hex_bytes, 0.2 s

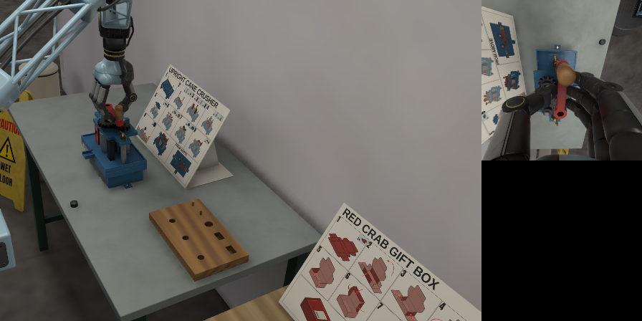R -323 730 1431, -3 100 -2, -84 -4 -54, 12, tips 0 -19 174, 30 17 177, 0 17 177, -30 17 177. Base. Camera 973, 5 52 85, 100 -10 0

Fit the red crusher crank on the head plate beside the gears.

8067F9846800800800FF5800800800800800800800800800800800800800800800
